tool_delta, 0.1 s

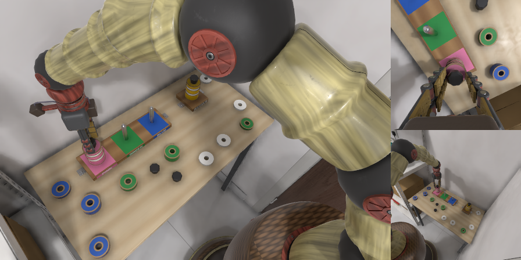R -234 665 386, 0 100 -1, 29 -1 -96, 42. Base. Camera 793, 10 82 56, 99 -12 0

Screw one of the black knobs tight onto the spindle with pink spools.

R500500500500501453500 B500500500
